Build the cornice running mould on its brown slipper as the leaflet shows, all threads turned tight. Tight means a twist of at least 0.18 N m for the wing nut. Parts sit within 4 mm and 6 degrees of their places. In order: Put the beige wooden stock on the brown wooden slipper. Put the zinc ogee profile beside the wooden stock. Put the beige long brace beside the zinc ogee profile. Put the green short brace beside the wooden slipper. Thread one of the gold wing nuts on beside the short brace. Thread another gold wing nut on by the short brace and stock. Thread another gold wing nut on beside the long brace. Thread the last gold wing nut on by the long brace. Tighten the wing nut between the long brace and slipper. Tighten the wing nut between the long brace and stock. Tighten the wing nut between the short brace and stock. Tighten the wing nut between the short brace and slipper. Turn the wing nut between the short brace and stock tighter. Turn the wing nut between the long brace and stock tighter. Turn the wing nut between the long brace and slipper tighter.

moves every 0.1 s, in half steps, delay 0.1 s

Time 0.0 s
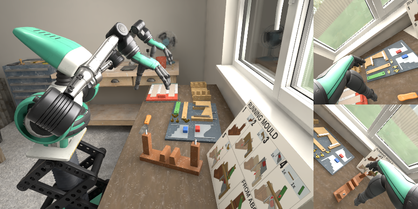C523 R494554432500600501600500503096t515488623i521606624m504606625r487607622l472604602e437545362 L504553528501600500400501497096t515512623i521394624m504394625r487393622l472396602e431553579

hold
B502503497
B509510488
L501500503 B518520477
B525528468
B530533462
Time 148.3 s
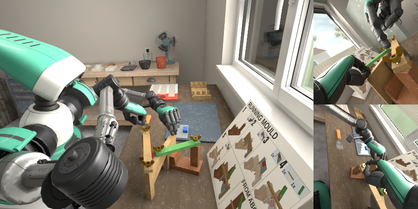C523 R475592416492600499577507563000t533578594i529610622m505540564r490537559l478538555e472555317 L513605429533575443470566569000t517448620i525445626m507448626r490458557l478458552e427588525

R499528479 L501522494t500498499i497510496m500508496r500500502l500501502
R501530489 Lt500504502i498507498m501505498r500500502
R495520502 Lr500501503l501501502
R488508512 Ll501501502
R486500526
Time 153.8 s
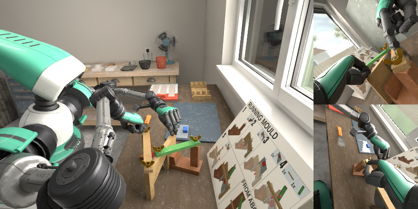C523 R472599414493600501577505563000t533578594i526611621m505540564r490537559l478538555e472557314 L513605429533575443470565569000t517447620i525444627m507448626r490459563l479460556e427588525

R512498492i503497501
R517486497
R519472507i501501500
R516464518
R511466523i500502499
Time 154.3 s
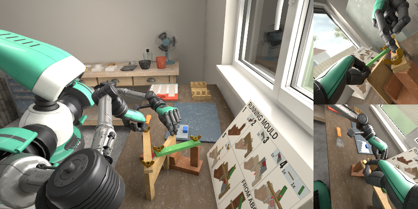C523 R475596414493600501577505564000t533578594i529608622m505540564r490537559l478538555e471557314 L513605429533575443470565569000t517447620i525444627m507448626r490459563l479460556e427588525

R508478517
hold
hold
hold
hold
hold
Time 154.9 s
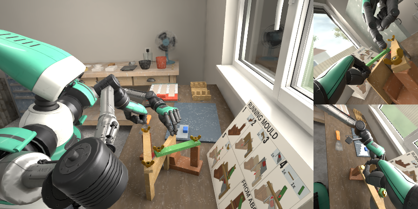C523 R476591417493600500577505564000t533578594i529610621m505540564r490537559l478538555e472555317 L513605429533575443470565569000t517447620i525444627m507448626r490459563l479460556e427588525

R505502498 Lt499504502
hold
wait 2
R503494479
R504488453503498504500
R508488426505496504500
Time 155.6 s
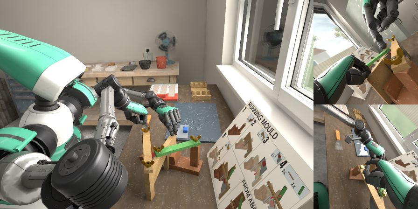C523 R476591416493600500577505564000t533578594i529610621m505540564r490537559l478538555e472555316 L513605429533575443470566569000t517447620i525444627m507448626r490459563l479460556e427588525

R512492408505496504500
R514496398505496504500
R514500394506496507500e417536399
R515502392506496507500
R516502395506496507500
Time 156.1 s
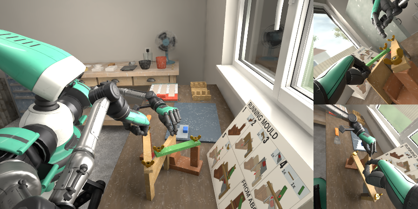C523 R478589392489599505575505566000t533578594i529610621m505540564r490537559l478538555e457564292 L513605429533575443470566569000t517447620i525444627m507448626r490459563l479460556e427588525

R517506398504496506500
R517508402504496506500
R514510418505498504500
R512512442503498504500
R507508470
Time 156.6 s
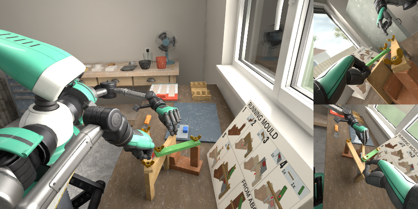C523 R481590366485598510572504569000t533578594i529610621m505540564r490537559l478538555e432571276 L513605429533575443470565569000t517447620i525444627m507448626r490459563l479460556e427588525

R504504491
hold
hold
R498508490
R492516483
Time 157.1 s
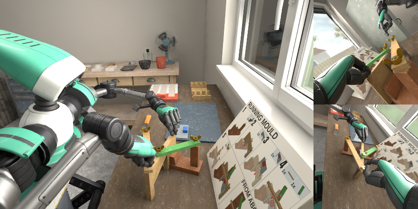C523 R481592362484598510572505569000t533578594i529610621m505540564r490537559l478538555e428572275 L513605429533575443470565569000t517447620i525444627m507448626r490459563l479460556e427588525

R490522480
R491526482
R494528489
R498524495
R496516505
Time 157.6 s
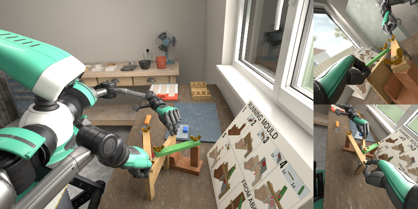C523 R479598358484598510572505569000t533578594i529610621m505540564r490537559l478538555e420573273 L513605429533575443470565569000t517447620i525444627m507448626r490459563l479460556e427588525

R492506516
R494502532
R501500545
R523502541i501501500
R543502527
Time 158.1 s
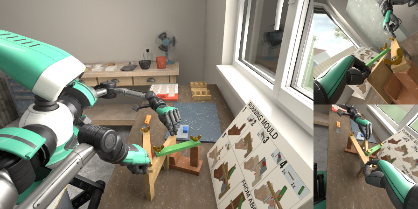C523 R477599365484598509572505569000t533578594i528607622m505540564r490537559l478538555e424573274 L513605429533575443470565569000t517447620i525444627m507448626r490459563l479460556e427588525

R551502499
R548502474i500504499
R526502455
R502502448i498502499
R475502460i498501500
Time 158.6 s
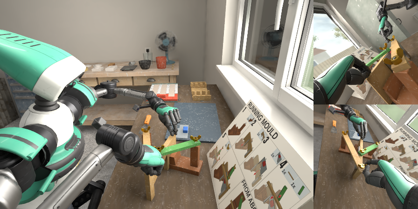C523 R486599360484598510572505569000t533578594i530613620m505540564r490537559l478538555e427574274 L513605429533575443470565569000t517447620i525444627m507448626r490459563l479460556e427588525

R457502478
R454500505i499496501
R461500528i500494502
R483502545i501494502
R507502552i502496501
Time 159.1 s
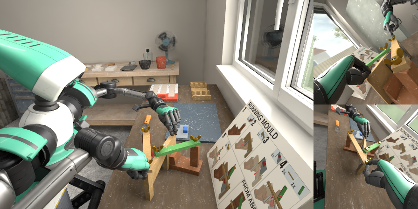C523 R477599360484598510573505569000t533578594i525611621m505540564r490537559l478538555e419574273 L513605429533575443470565569000t517447620i525444627m507448626r490459563l479460556e427588525

R533502542i503501499e566496515
R550502521i504503499
R553502491i503506498
R543502469i501506498
R519502454
